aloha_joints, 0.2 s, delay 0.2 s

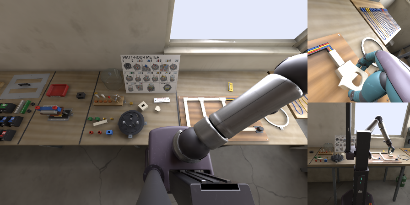R joints 59 49 -11 98 120 7 -115, 296 -521 942, 0 0 -100, 39 -92 0, 51, tips 15 14 124, 23 80 125, 6 80 125, -10 42 56, -22 41 51. Torso joints 793. Base. Head 0 63. Camera 5 151 1659, 45 0 -89, 0 -100 0
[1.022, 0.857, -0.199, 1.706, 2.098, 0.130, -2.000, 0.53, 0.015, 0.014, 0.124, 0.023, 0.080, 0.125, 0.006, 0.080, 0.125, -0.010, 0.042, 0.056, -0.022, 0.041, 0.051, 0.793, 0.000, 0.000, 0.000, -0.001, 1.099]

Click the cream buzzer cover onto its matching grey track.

[1.240, 0.927, -0.125, 1.565, 2.084, -0.050, -1.860, 0.37, 0.016, 0.036, 0.120, 0.022, 0.068, 0.123, 0.006, 0.068, 0.122, -0.010, 0.043, 0.056, -0.021, 0.041, 0.051, 0.793, 0.000, 0.000, 0.000, -0.001, 1.097]
